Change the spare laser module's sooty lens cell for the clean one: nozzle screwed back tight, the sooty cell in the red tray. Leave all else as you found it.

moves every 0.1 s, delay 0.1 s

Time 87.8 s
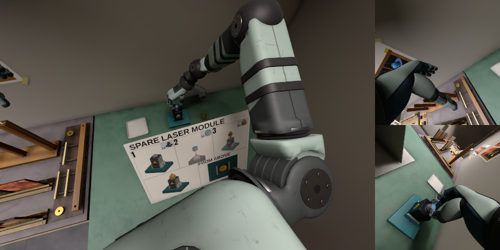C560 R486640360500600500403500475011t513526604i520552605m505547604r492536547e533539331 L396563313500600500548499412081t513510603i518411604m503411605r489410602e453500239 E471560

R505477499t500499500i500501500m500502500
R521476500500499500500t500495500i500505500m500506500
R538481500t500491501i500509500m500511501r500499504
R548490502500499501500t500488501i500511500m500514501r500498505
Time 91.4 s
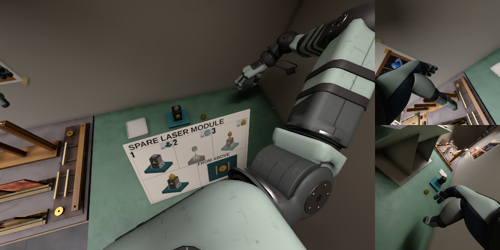C560 R562621371500600499402500478047t513509605i520569605m505569605r492534555e577537322 L396563313500600500548500412081t513510603i518411604m503411605r489410602e452500239 E471560

hold
hold
hold
hold
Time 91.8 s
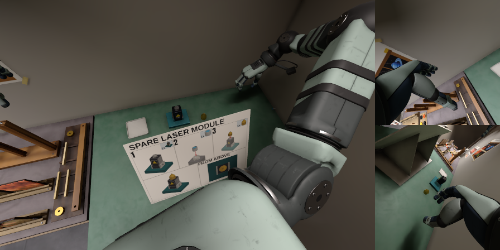C560 R562621371500600499402500478047t513509605i520569605m505569605r492534555e577537322 L396563313500600500548499412081t513510603i518411604m503411605r489410602e453500239 E471560

hold
hold
Rt500498501i499503501m500496499
Rt500492501i497510501m499485491
Rt500485500i494516500m499473477
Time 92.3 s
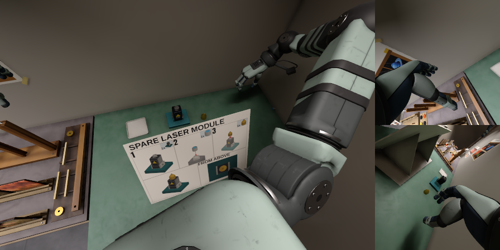C560 R562621371500600499402500478049t513507605i519573606m505563603r492534555e577537322 L396563313500600500548499412081t513510603i518411604m503411605r489410602e453500239 E471560

Rt500483498i494516498m500473466
Ri495510497m501484468
Rm500494480
Rm501499492
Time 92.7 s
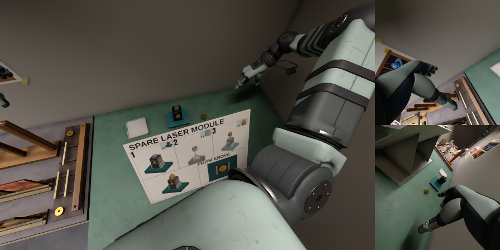C560 R562621371500600499402500478059t513491604i513586605m505537565r492534555e577537322 L396563313500600500548499412081t513510603i518411604m503411605r489410602e453500239 E471560

Rm500500497
Ri500503499
hold
hold
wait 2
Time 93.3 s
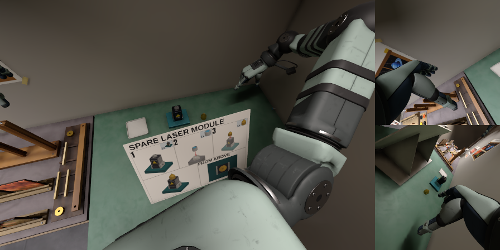C560 R562621371500600499402500478060t513490603i513587604m505537563r492534555e577537322 L396563313500600500548499412081t513510603i518411604m503411605r489410602e453500239 E471560

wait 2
R507502498504510501500t500507501i500496501
R515504498507519501500t500511501i500493501e509488487
R520506497509524500500t500513501i500491501
R522509496511526500500t500512500i500492499
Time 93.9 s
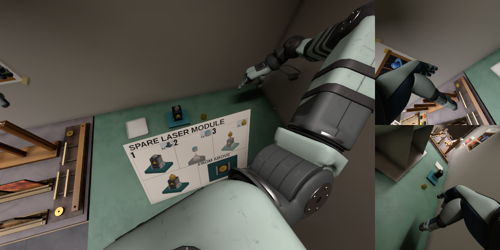C560 R567623371500600508400500501045t513500605i513578607m505537562r492534555e580533318 L396563313500600499548499412081t513510603i518411604m503411605r489410602e453500239 E471560

R523512497512526499500t500511500
R524513498511526497500t500511500
R525515499511526495500t500511500i500497499
R525516499512526494500t500509500i500493500
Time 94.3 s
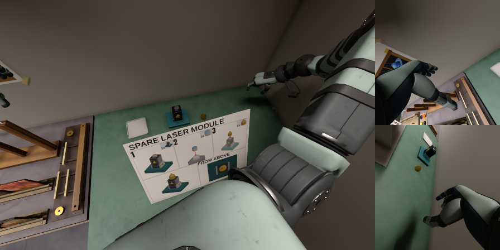C560 R578629371509597523408500539029t513513605i513573605m505537562r492534555e582530314 L396563313500600500548499412081t513510603i518411604m503411605r489410602e453500239 E471560

R525518498511525494500t500502500i500490500e499504504
R526519498511525493500t500502500i500490500e499508507
R526521499510526491500t500502500i500495500
R526523499509526490500t500500499i500499500
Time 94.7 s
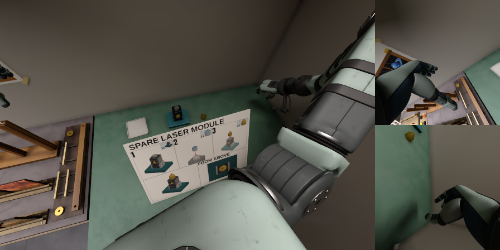C560 R590638371530591530429500571020t513517605i513562605m505537562r492534555e582532315 L396563313500600500548499412081t513510603i518411604m503411605r489410602e453500239 E471560

R525524500508525489500t500506499i500495499m500500499r500500499
R524525500508525488500t500501500i500499500m501500500r499500500
R521526501507524488500t500502500i500497500m501500500r499500500e509525507
R519527502505524488500t501508499i501491499m500500499r500500499e513531505
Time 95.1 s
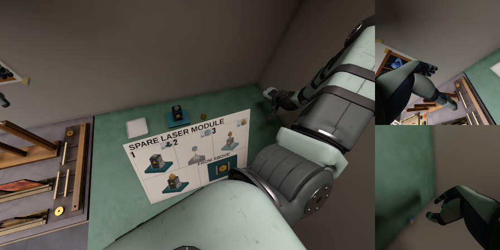C560 R601649371554581524460500591016t513520604i513560605m506537562r491534555e585541318 L396563313500600500548499412081t513510603i518411604m503411605r489410602e453500239 E471560

R514523503504521489500t500501500i500499500m499500500r501500500e515532502
R509517502503517491500t500497500i500502500
R505508501501510495500m500500501r500500501
R502501499
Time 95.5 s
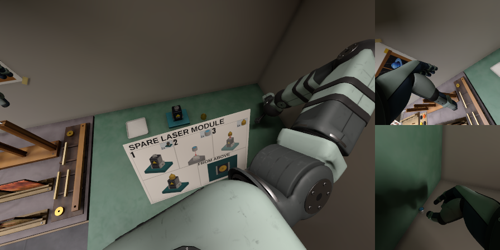C560 R606656372568573512483500599015t513520604i513559605m505537562r492534555e591553318 L396563313500600499548499412081t513510603i518411604m503411605r489410602e452500239 E471560

hold
hold
hold
hold
hold
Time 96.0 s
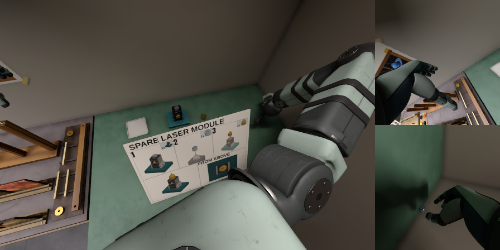C560 R607656372568572511484500599017t513519604i513560605m505537562r492534556e591553319 L396563313500600500548500412081t513510603i518411604m503411605r489410602e453500239 E471560

R506507503501501500500
R513514507
R516517505500501500500
R515516503
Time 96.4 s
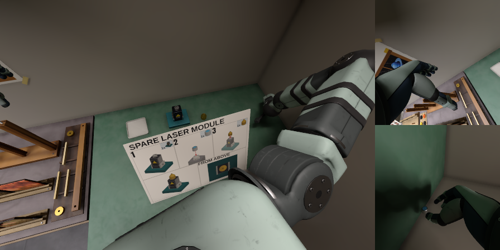C560 R611662374568572511485499599017t513519604i513560605m505537562r492534556e593559319 L396563313500600500548499412081t513510603i518411604m503411605r489410602e453500239 E471560

R511512501
R507507500
R507504499i499502501
Ri499503501
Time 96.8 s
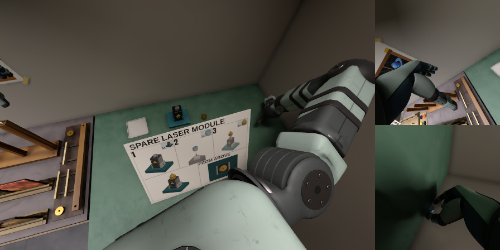C560 R614665376568573512484499599015t513519604i514557604m505537562r492534556e594563319 L396563313500600500548499412081t513510603i518411604m503411605r489410602e454500240 E471560

Ri498505501
hold
Ri498506502
Ri498507502
Ri497508502
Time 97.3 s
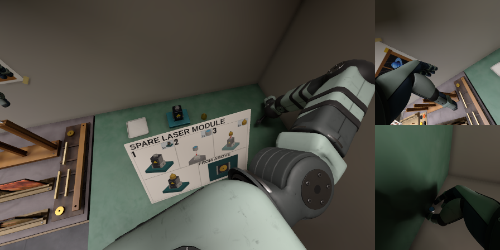C560 R614665376568573512484499599015t513519604i514556605m505537562r492534556e594563319 L396563313500600500548499412081t513510603i518411604m503411605r489410602e454500240 E471560

hold
Ri497509501
hold
R510502499i497509501
R520510503500499499500i497510501e503513499
R530519506500497499500e502522500 Le500500501
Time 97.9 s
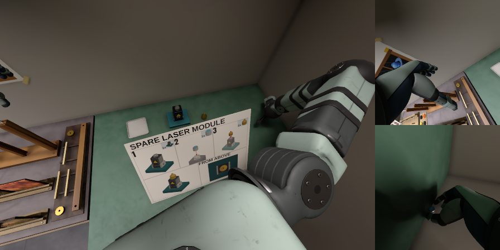C560 R614666376567573512483499599015t513519604i513556605m505537562r492534556e594564319 L396563313500600500548499412081t513510603i518411604m503411605r489410602e454500240 E471560

R532526503499497498500i496515501
R505505502500500501500t501503501i496518502e500500500 Le499501502 B500500500
Ri496520502
Ri497514501
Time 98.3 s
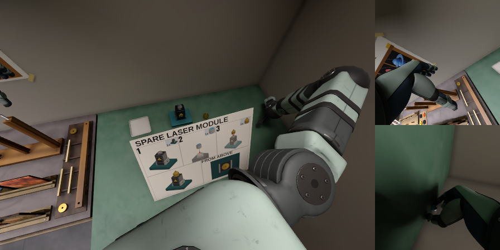C559 R616666379566574515481498598019t511518604i512561605m505537562r492534556e596565321 L397564315501600500548500412081t513510603i518411604m503411605r489410602e457500243 E471560

Rt504503501
Ri498515501
R509504499t505503501
R508503500
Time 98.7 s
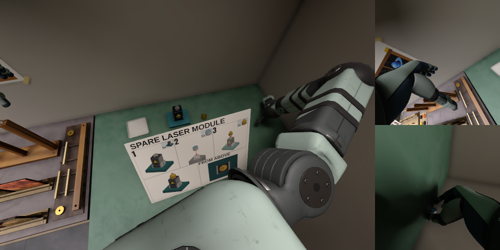C559 R614666378566574515480497598016t510520605i512561605m505537562r492534556e595565320 L396564314501600500548499412081t513510603i518411604m503411605r489410602e454500241 E471560

R507501501t505501500
R507498501t506500500i499511500
R506493501499501498500i498511500
R506489501499501497500t505499500i497510500
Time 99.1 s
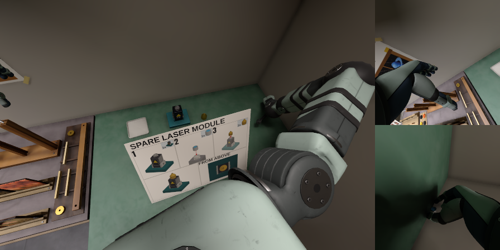C560 R613666377566574515480498598016t513521605i514562606m505537562r492534556e594563319 L396564314500600500548499412081t513510603i518411604m503411605r489410602e453500240 E471560

R506488500499502497500t501499500
R508489499500503497500t497499499i496506500
R510493499501504497500i496504500
R512496499t497499500i496501500
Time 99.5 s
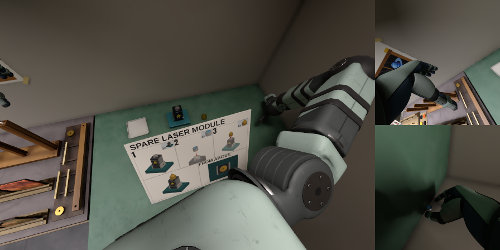C560 R614663377567573512481501598020t514520604i515567606m505537562r492534556e593560319 L396563313500600500548499412081t513510603i518411604m503411605r489410602e454500239 E471560

R512497499501503498500i495499500
Ri494497500 L502499499
Ri493496499
Ri493495499
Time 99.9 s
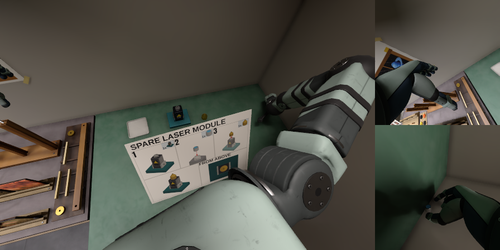C560 R614663377567573511482501598020t512519605i515566606m505537562r492534556e594560318 L396564313500600500548499412081t513510603i518411604m503411605r489410602e454500239 E471560

Ri493494499
Ri494493499
Ri494492499
Ri495491498
Ri495490498
Ri495490498
R512499496500502497500i495490498
